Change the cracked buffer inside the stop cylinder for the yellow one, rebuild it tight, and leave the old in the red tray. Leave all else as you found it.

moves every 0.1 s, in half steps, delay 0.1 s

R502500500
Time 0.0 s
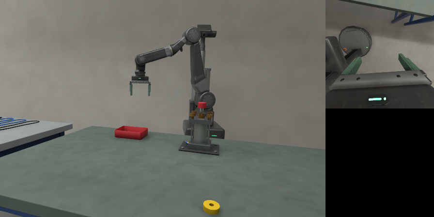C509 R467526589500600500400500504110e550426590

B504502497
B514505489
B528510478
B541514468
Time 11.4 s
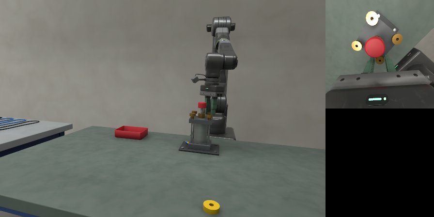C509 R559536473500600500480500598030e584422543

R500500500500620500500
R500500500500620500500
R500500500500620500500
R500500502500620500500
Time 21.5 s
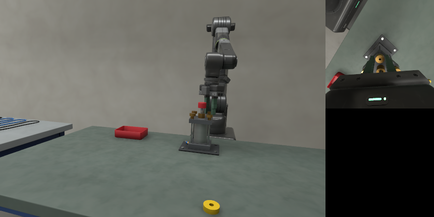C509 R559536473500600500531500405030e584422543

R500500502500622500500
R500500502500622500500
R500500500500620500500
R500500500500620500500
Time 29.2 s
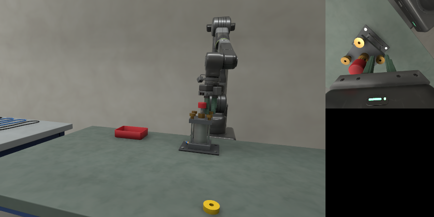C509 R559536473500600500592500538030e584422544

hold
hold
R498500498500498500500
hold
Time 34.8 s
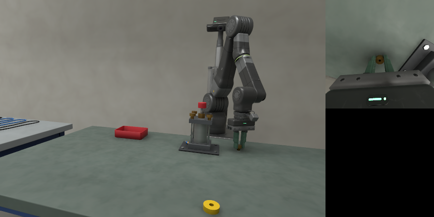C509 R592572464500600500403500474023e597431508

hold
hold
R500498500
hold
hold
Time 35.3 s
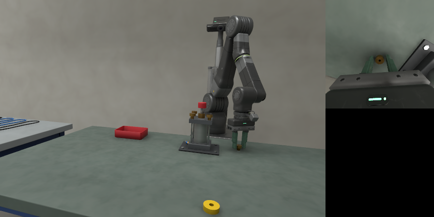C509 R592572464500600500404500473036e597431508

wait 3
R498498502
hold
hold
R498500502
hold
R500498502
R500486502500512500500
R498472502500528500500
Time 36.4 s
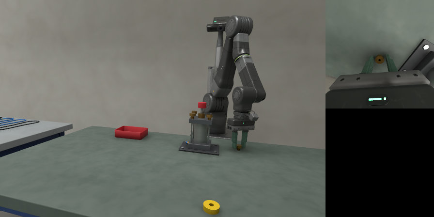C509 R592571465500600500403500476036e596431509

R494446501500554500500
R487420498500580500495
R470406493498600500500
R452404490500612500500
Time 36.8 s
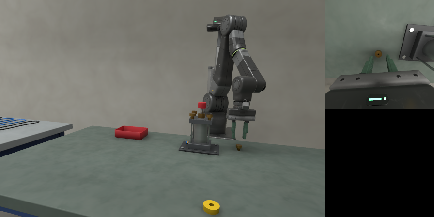C509 R589555464500600500405500530031e591426523

R435406487500616500500
R426410484500618500500
R422412483500618500500
R420416483500616500500
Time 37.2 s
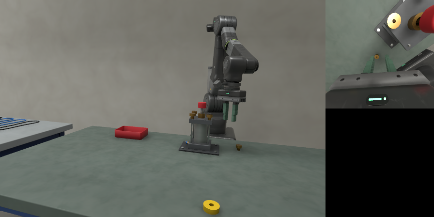C509 R572533460500600500472500596031e586423535

R422428485500616500500
R429442486500616502500
R441470488502616502500
R454500490500616500500
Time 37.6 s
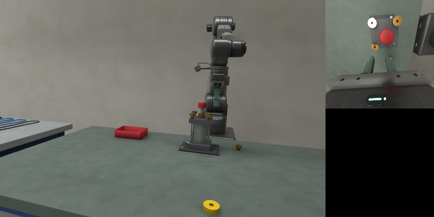C509 R559523457500600500546500589031e583423536

R472538493500610500500
R487564496500598502500
R496562501500572502500
R498542502498546500500
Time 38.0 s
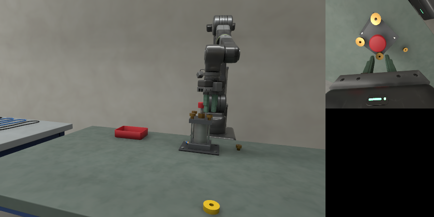C509 R555534456500600501592500538031e582424528

R500520502498522500500
R500506502500508500469
R500500502500500500500
R500498500500496500500
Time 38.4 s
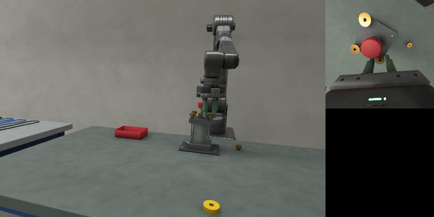C509 R555537456500600500596500528027e581425527

hold
R500498500
hold
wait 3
R500498500500450500500
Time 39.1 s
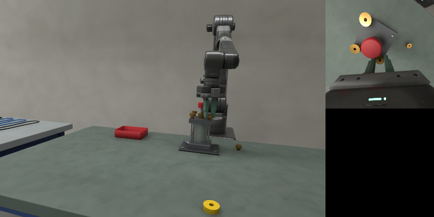C509 R555537456500600500594500533024e581425527

R500498500500400500500
R500498500500380500500
R500498500500380500500
R500498500500380500500
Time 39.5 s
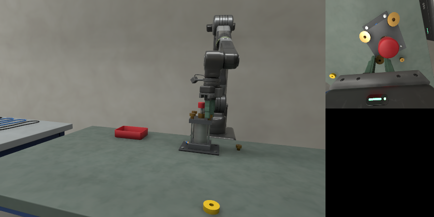C509 R554537456500600500545500589024e581425527

R500498500500378500500
R500498500500378500500
R500498500500380500500
R500498500500380500500
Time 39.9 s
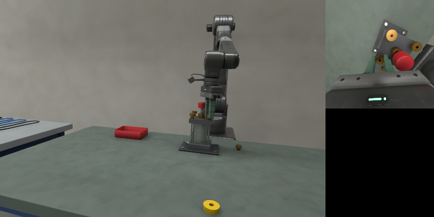C509 R554537456500600500449500586024e581425526

R500498500500378500500
R500498500500378500500
R500498500500380500500
R500498500500380500500
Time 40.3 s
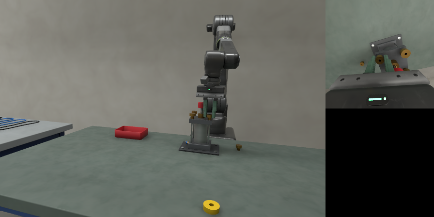C509 R555537456500600500403500524024e581425526

R500498500500378500500
R500498502500378500500
R500498502500380500500
R500498502500380500500
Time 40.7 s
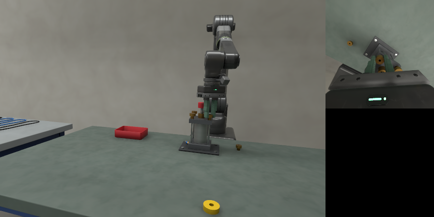C509 R555537456500600500427500431024e581425527

R500498502500378500500
R500498502500378500500
R500498502500380500500
R500498502500380500500
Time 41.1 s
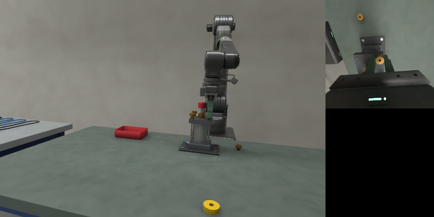C509 R555537456500600500508500400024e582425527

R498498502500378500500
R498498502500378500500
R498498500500388500510
R498498500500428500506
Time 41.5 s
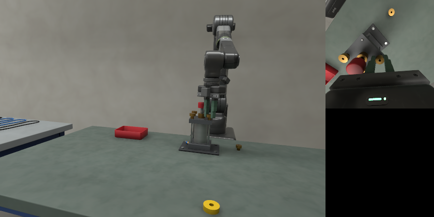C509 R555537456500600500579500439024e581425527

R500498500500480500500
R500498500500544500500
R498498500500594500500
R498500500500616500500
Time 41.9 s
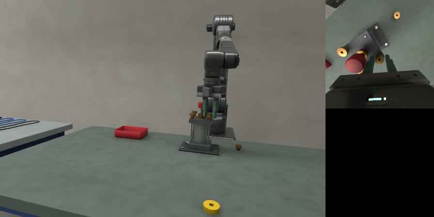C509 R555536456500600500558500419030e581425527

R500500500500620500500
R500500502500622500500
R500498502500622500500
R500498502500620500500
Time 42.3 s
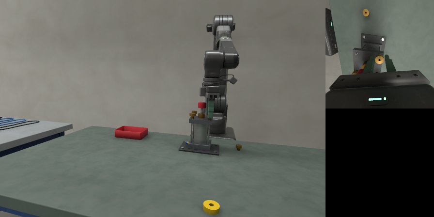C509 R555536456500600500473500404030e581425527

R500500502500620500500
R500500502500620500500
R500500500500622500500
R500498500500622500500
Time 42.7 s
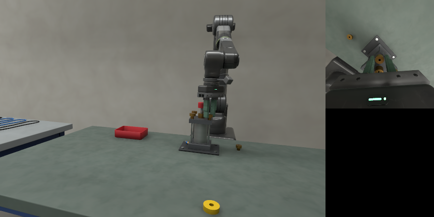C509 R555536456500600500404500472030e581425527

R500498502500620500500
R500500502500620500500
R502500502500620498500
R502500500500620498500
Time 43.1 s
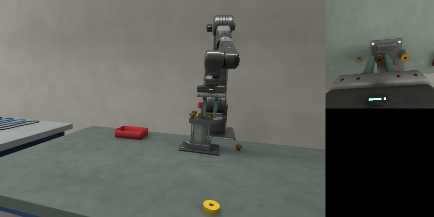C509 R555536456500600500412500547030e582425527

R500498502500622500500
R500500502500622500500
R500500502500620500500
R500500500500620500500
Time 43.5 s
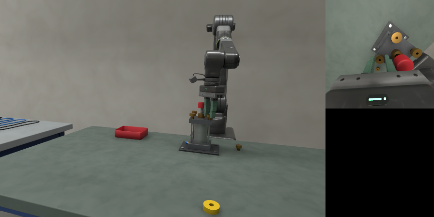C509 R555537456500600500482500598030e582425527

R500498500500622500500
R500498502500622500500
R500498502500620500500
R500500502500620500500
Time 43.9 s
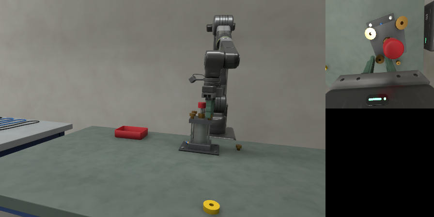C509 R555536456500600500565500576030e581425527

R500500500498612500470
R500500502498572500500
R500498502500530500500
hold
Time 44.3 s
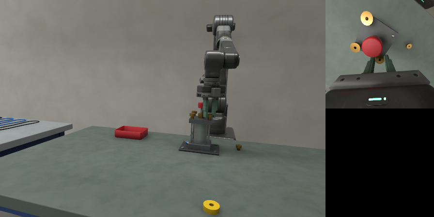C509 R555536456500600500595500530024e581425527

hold
hold
hold
R500498500500450500500
R500498500500400500500
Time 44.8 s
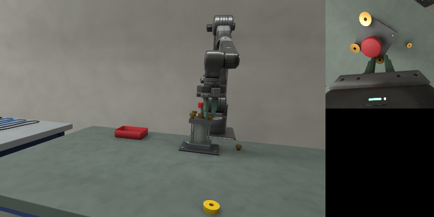C509 R555536456500600500591500542024e581425527

R500498500500380500500
R500498500500380500500
R500498500500380500500
R500498500500378500500
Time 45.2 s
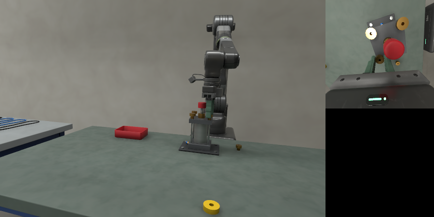C509 R555536456500600500524500597024e581425527

R500498500500378500500
R500498500500380500500
R500498500500380500500
R500498500500378500500
